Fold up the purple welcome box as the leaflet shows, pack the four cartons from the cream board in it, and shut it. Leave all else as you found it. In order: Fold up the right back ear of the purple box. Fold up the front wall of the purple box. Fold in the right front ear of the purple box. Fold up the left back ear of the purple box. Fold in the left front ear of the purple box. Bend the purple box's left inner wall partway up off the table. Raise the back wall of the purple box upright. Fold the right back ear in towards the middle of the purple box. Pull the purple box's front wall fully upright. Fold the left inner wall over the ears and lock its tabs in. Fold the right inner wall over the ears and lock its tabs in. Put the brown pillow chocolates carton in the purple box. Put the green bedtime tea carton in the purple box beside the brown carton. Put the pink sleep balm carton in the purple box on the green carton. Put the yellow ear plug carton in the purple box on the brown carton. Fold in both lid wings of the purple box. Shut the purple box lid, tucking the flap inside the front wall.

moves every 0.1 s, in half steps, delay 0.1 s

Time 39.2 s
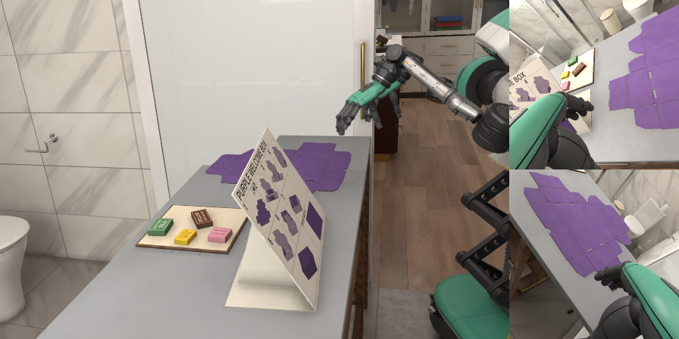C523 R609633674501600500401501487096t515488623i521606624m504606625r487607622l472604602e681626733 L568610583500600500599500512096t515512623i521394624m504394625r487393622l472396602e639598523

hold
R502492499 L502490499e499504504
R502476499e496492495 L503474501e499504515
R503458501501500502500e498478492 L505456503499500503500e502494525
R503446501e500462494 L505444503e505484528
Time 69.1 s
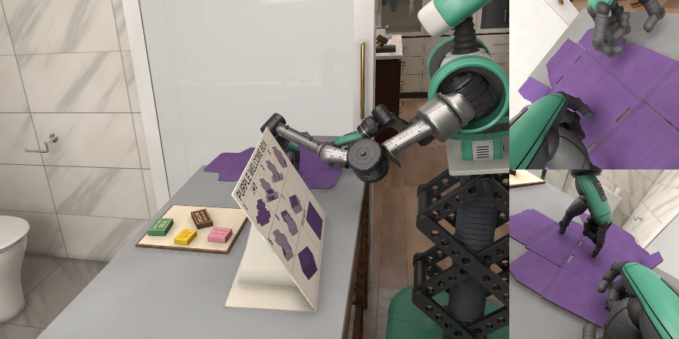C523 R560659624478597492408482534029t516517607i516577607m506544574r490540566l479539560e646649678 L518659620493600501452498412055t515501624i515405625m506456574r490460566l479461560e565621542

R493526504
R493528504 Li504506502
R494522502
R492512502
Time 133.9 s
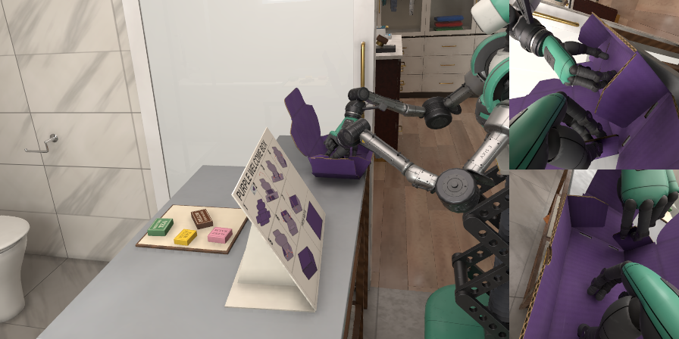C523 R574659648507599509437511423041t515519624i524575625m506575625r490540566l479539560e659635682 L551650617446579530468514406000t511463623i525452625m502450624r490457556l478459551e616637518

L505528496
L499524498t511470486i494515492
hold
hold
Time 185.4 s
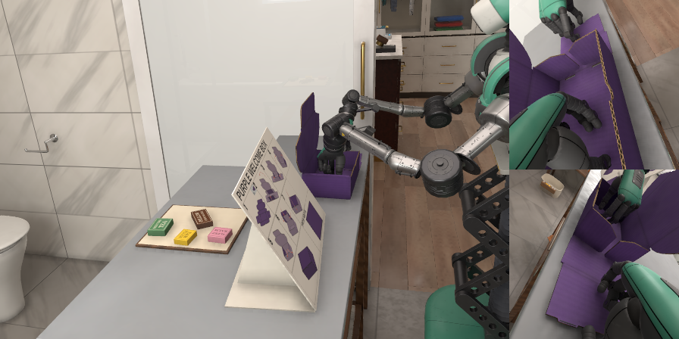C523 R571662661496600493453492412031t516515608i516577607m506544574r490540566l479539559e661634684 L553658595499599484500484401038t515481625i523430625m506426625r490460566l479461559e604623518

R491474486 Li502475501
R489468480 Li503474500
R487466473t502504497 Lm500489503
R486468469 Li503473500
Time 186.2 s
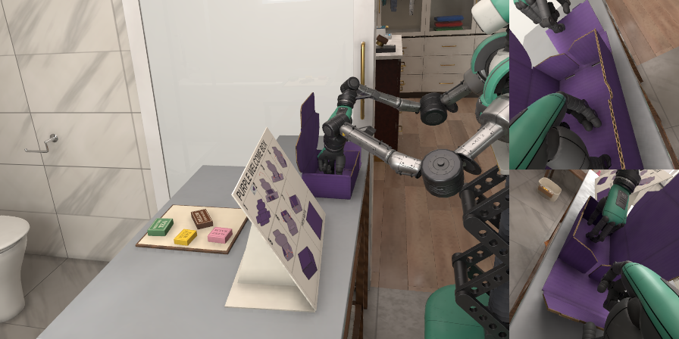C523 R568648652496600493453492412025t516520605i516577607m506544574r490540566l479539559e655631683 L553658594498599484500484401040t515481625i523428625m507425625r490460566l479461559e604623518

R495516497t501500500 Li503471500
R503530528t501498500 Li503471499
R508532552t501498501 Li503471499
R510534558t500498501 Lm499492503
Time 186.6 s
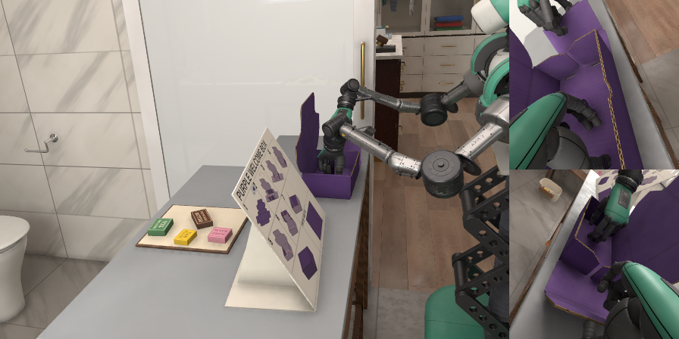C523 R570654658496600492453491412027t517519606i516577607m506544574r490540566l479539559e658632684 L553658594499599484500484401041t515481625i524427625m507424625r490460566l479461559e604623517

R511542553t500497501 Li503471499
R507542540t499498500 Li503470498m499493502
R501528523t499499500 Lm499493503
Lm499494503
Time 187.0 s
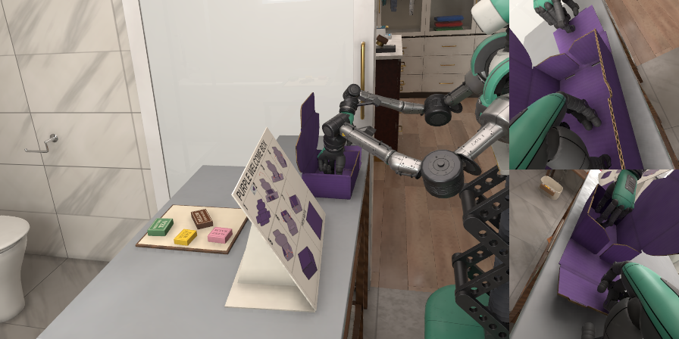C523 R573660665496600492453491412029t517517607i516577607m506544574r490540566l479539559e662633686 L553658594499599484500484401041t515481625i523426625m507424625r490460566l479461559e604623517

hold
R494504502 Li503471499
hold
Li503473499
R492506502 Lm499494502
R489508504 Li503475499
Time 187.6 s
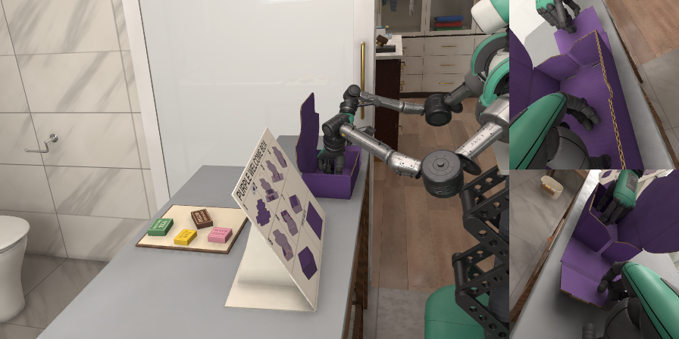C523 R573660665496600492453491412029t516517607i516577607m506544574r490540566l479539559e662633686 L553658594499599485500485401042t515481625i524423625m506425626r490460566l479461559e604623517

Li504476499
hold
Li503477499
Lm499495501
R494506502 Lm500495501
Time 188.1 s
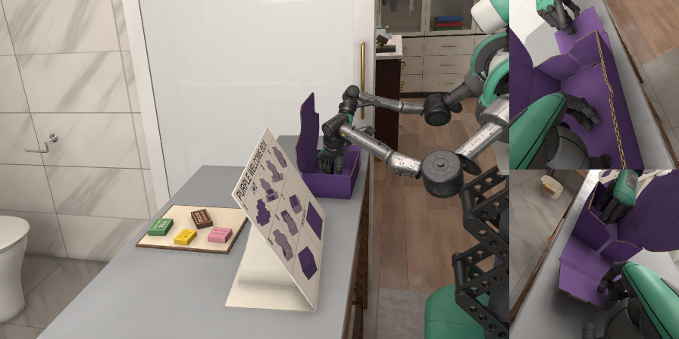C523 R572660665496600492453491412029t516517607i516577607m506544574r490540566l479539559e661633686 L552658594499599485500485401042t515481625i524423625m506425626r490460566l479461559e604623517

R496516495 Li503478500
R500530487500502500500 Li503479500
R498528480
R493518477 Li502480500
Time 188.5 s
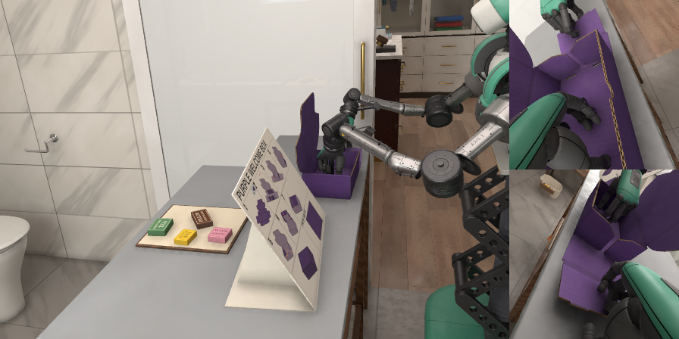C523 R572664662496600492452491413029t516517607i516577607m506544574r490540566l479539559e663635685 L552658594499599485500485401042t515481625i524423625m506425626r490460566l479461559e604623517

R485506473 Lm500496501
R484502470 Li502481501
R486494475
R489486485 Li502482501
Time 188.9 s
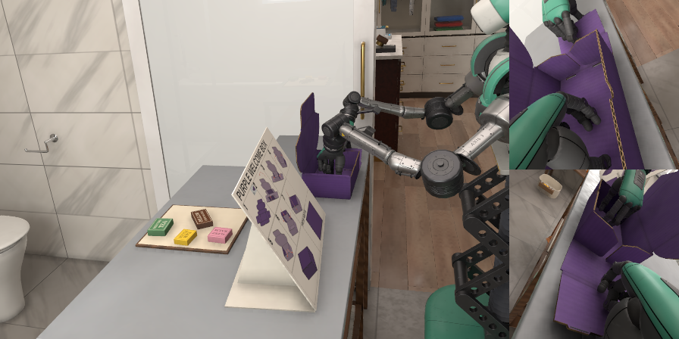C523 R570663656496600492452491413029t516517607i516578607m506544574r490540566l479539559e661636683 L552658595499599485500485401042t515481625i524424625m506424626r490460566l479461559e604623518

R490470489
R489456485 Li502482501
R487446479 Lm501497501
R484440471
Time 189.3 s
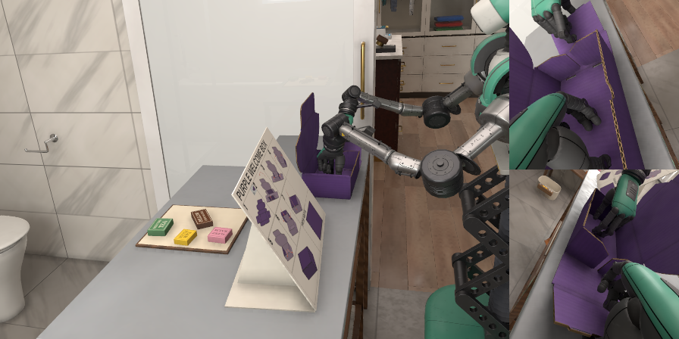C523 R569655653496600492452491413029t516517607i516578607m506544574r490540566l479539559e658633683 L552658595499599485500485401042t515481625i524425626m506424626r490460566l479461559e604623518

R481438462
R479438454499500498500 Li501482501m500498501
R475446443t500499500
R472452433t499499500 Lm500498500
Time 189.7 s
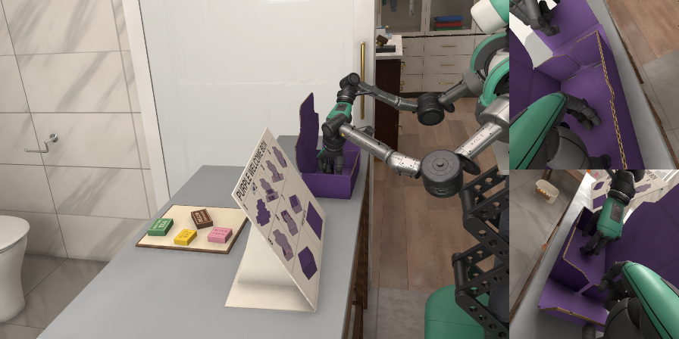C523 R565640642496600492452491413030t516516607i516578607m506544574r490540566l479539559e651629680 L553658595499599485500485401041t515481625i524426626m506425626r490460566l479461559e604623518

R470462428
R470474426 Lm501498500
R471486430e469474483 Lm500499500
R473496435t500501500e475468500 Li502481500
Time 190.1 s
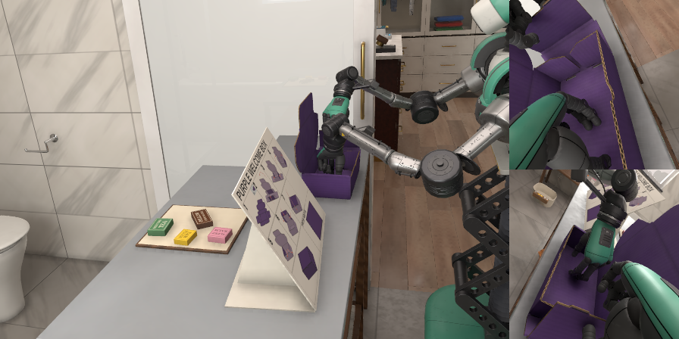C523 R560635626497600493452492413030t515516607i516578607m506544574r490540566l479539559e643625674 L553658595499599485500485401042t515481625i524426626m507424625r490460566l479461559e604623518

R476502453e482472504 Lm500501500
R484506470e490484501
R497498509
R510490551 Lm500501501
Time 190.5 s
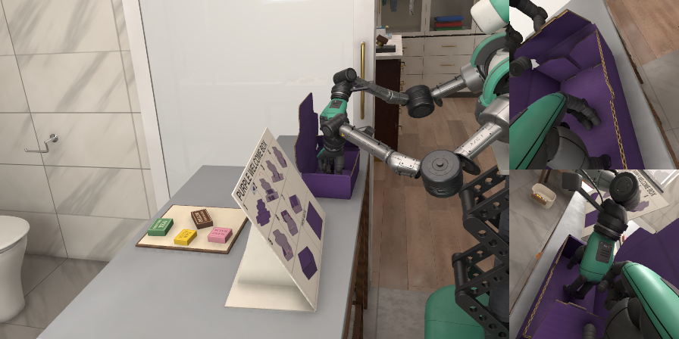C523 R559634624496600493452492413029t516516607i516578607m506544574r490540566l479539559e640620675 L552658595499599485500485401041t515481625i524425625m507424625r490460566l479461559e604623518

R520482580 Lm500502501
R522478586t501501499
R518472574
R512466557 Lm500502501
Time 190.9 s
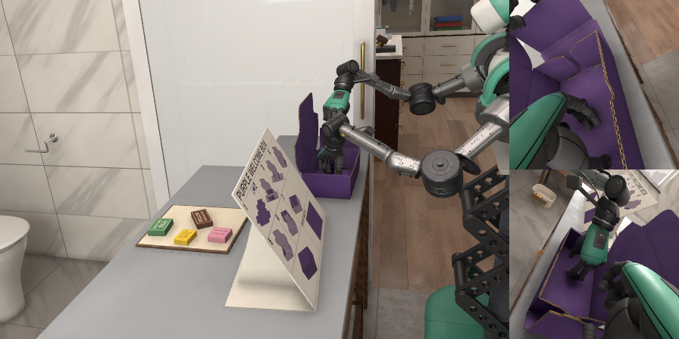C523 R564629638496600492452491413028t516517607i516578607m506544574r490540566l479539559e646620684 L553658595499599485500485401041t515481625i524426625m507425625r490460566l479461559e604623518

R504474532t500499500
R498492513
hold
R494504500
